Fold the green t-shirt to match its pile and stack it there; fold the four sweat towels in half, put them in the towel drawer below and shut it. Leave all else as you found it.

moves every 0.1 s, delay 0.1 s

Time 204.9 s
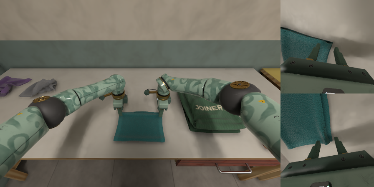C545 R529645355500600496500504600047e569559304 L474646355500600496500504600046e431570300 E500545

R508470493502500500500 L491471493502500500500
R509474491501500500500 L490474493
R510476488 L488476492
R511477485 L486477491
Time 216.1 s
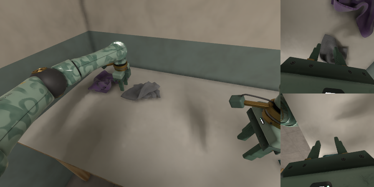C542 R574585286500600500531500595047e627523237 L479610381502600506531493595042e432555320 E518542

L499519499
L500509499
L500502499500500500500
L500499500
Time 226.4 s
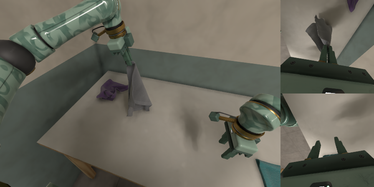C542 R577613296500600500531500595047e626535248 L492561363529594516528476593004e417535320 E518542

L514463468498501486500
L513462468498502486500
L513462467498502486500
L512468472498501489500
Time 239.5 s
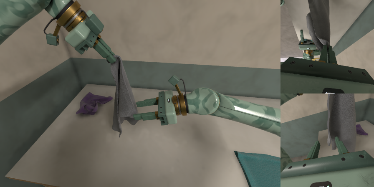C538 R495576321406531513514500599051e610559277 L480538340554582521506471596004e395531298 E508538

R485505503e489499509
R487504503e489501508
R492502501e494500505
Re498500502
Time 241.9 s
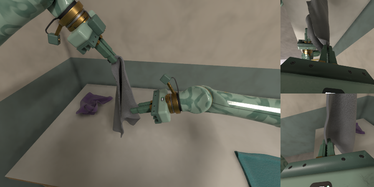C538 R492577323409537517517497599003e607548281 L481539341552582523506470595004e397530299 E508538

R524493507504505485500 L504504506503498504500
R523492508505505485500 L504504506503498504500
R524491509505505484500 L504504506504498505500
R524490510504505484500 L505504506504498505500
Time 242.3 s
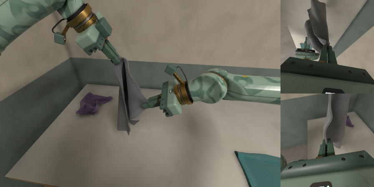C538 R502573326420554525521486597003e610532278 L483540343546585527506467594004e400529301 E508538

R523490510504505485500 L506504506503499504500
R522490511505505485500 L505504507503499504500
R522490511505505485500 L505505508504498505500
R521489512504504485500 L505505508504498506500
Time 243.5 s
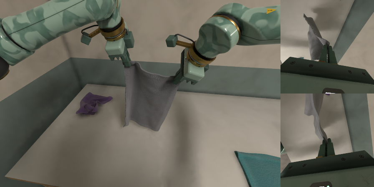C538 R532560344479586546519457589003e598501273 L490548355520588543509455589004e416525308 E508538

R520485518502504485500e477483500 L507508510504498507500
R515488514502503488500 L506506508503498505500
R510491510502502492500 L504504505503499504500
R505495505501501495500 L501501502
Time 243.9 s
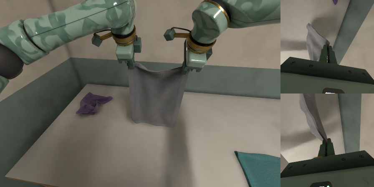C538 R541554352503587549514451586003e589494273 L494552360509587548511451586004e422524309 E508538

R502498501
hold
hold
hold
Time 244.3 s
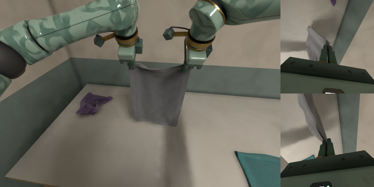C538 R543552354508587549512450586003e587494274 L494552360507586550512450586004e423524310 E508538

hold
hold
hold
hold
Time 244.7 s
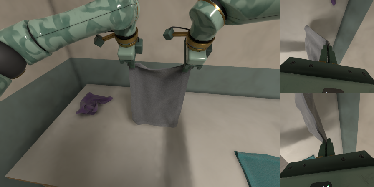C538 R543553353507587549512450586003e587494274 L494552360507587550512450586004e423524310 E508538

hold
B499497500
B497491500
B495484500
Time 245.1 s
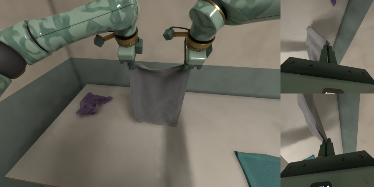C538 R543553353507587549512450586003e587494274 L494553360507587550512450586004e424524309 E508538

L503499498 B493476500
B491469500
B489463500
B487458500
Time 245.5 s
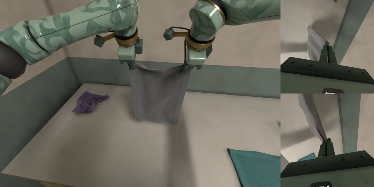C538 R543553353508587549512450586003e587494274 L494553360507587550512450586004e424524310 E508538

B486455500
B485453500
B485452500
B485452500
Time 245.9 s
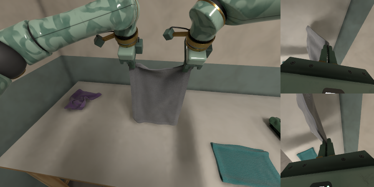C538 R543553353507587549512450586003e587494274 L494553360507587550512450586004e423525310 E508538

B486454499
B487457499
B488461500
B490467500
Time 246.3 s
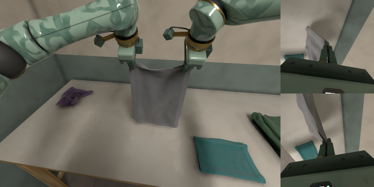C538 R543553353507587549512450586003e587494274 L494553360507586550512450586004e423524310 E508538

B492474500
B494481500
B497489500
hold
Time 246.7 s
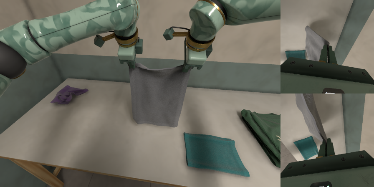C538 R543553353507587549512450586003e587494274 L494553360507586550512450586004e423524310 E508538

hold
hold
hold
hold
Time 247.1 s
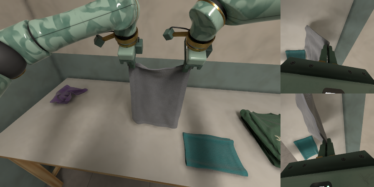C538 R543553353507587549512450586003e587494274 L494553360507587550512450586004e424524309 E508538

R502508498 L500508498
R502518497 L499518498
R502526495 L498526496
R503530492 L497529492
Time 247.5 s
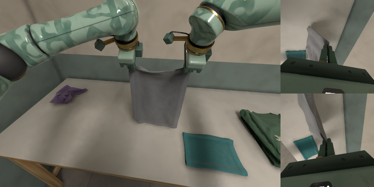C538 R543555353507587549512450586003e588495274 L494555360507586550512450586004e423527310 E508538

R502530486499500501500 L496529487499500501500
R500527481497500501500 L496527482497500501500
R497525476496500500500 L496526476496500501500
R495524473496500500500 L497525472495500501500
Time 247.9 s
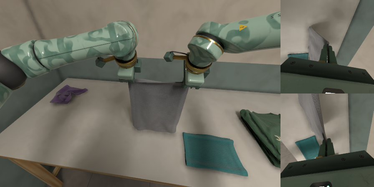C538 R544569348507588547513452587003e591499275 L493569355507587548512451587004e419533310 E508538

R495524471495500501500 L496524471495500501500
R496524472494499501500 L496524472494500501500
R497524473494500501500 L497525473493500501500
R497525473494500501500 L497525473493500501500
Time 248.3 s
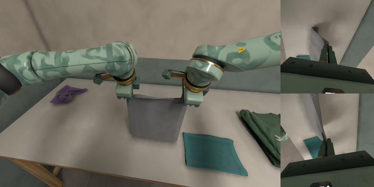C538 R542580336506591541513458590003e593501276 L491580343506591542513458590004e415536309 E508538

R496524473494500501500 L496524473494500501500
R496524473493500500500 L496524473494500501500
R496524473493500500500 L496524473493500501500
R496525473494500501500e499508506 L496525474493500501500
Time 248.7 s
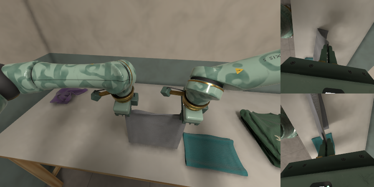C538 R540591324505594533514467593003e594504278 L489591331505594533513466593004e413540309 E508538

R496525473494500501500e499509506 L497525474493500501500
R496524473493499501500e499511507 L497524473493500501500
R496524473493500501500 L496524473493500501500
R496524473493500501500 L496524473493500501500
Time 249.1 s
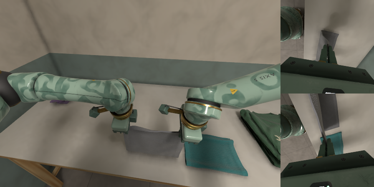C538 R539601314504597525514474596003e594508281 L488601321504597525514475596004e413545309 E508538

R496525473493500501500 L496525473493500501500
R497524474493500501500 L497525473493500501500
R497524473493500501500 L496525473493500501500e500521497
R496524473493500501500 L496524473493500501500e500520497
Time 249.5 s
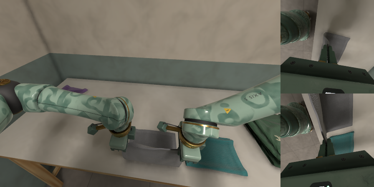C538 R537613301502599514514486598003e593515285 L486613308502599514514486598004e413551308 E508538

R496524473493500501500 L496524473493500501500
R496523474493500501500 L496523475493500501500
R497519479494500501500 L497518480494500501500
R498513486496500501500 L498513485496500501500
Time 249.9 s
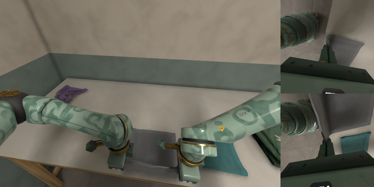C538 R536623291501600505514495599003e591524288 L485623298501600505514495599004e413559307 E508538

R499506493 L499506492498500500500
hold
hold
L500500500
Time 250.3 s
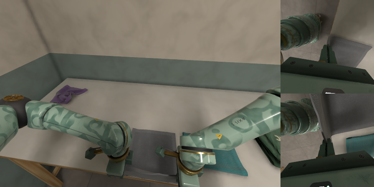C538 R535628286500600500514500599003e591527289 L484627293500600500514500599004e412562306 E508538

hold
hold
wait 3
R501495506499500500500 L501495507498500500500
R502490514497500501500 L502489515497500500500
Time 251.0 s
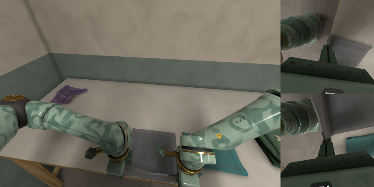C538 R535628286500600500514500599003e591527289 L484627293500600500514500599004e412562306 E508538

R503487522496500501500 L504487522497500500500
R504487527496500501500 L504487526496500501500
R504489529496500501500 L504489529495500501500
R504493529495500501500 L504492529496500500500
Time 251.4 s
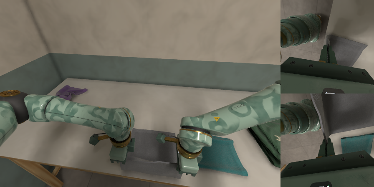C538 R536623295499600496514504599003e593524287 L485623302499600495514505599004e413558307 E508538

R504497528496500500500 L504496529497500500500
R504500528497500500500 L504500529497500500500
R504505528497500500500 L504505529497500500500
R504511528 L503511528498500500500
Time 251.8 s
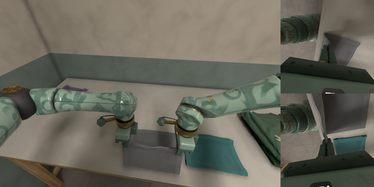C538 R538621308498599490514511598003e593526288 L487621315499599489514511598004e416556309 E508538

R504516528499500501500 L503515528499500500500
R504518527498500501500 L503518527499500500500
R504519526498500500500 L503520526499500501500
R503520525499500500500 L503520525499500500500
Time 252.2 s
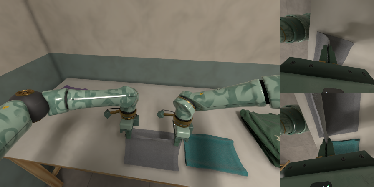C538 R540627320498599486514515598003e589533291 L489627327498599486514515598004e422560309 E508538

R503520524 L503520524
R503521523 L503521523
R503522522 L503522522
R503523521 L503524522
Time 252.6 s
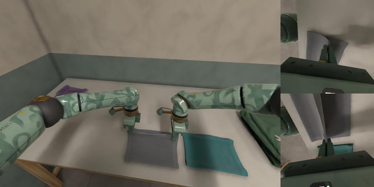C538 R541636331497599484514516598003e583543294 L490636338498599484514516598004e430566309 E508538

R503525520 L502525521
R502525519 L502526519
R502520514 L502521515
R501514509 L501514509
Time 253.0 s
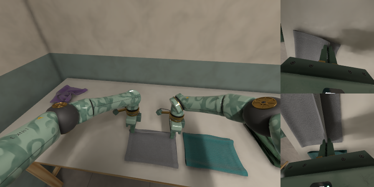C538 R543647340497599484514516598003e574555295 L492647347498599483514517598004e442572308 E508538

R501507504 L500507504501500501500
R500502501
hold
hold
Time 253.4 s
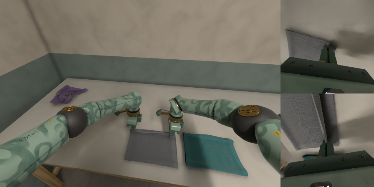C538 R543651343498599485514515598003e570560295 L492651350498599484514516598004e447573307 E508538

R501499503503500500540 L501499503503500499540
R502499507505500499540 L501499507506500499540
R501498508506500499525 L501498509507500499527
R501498508507500499500 L501498508506500499500
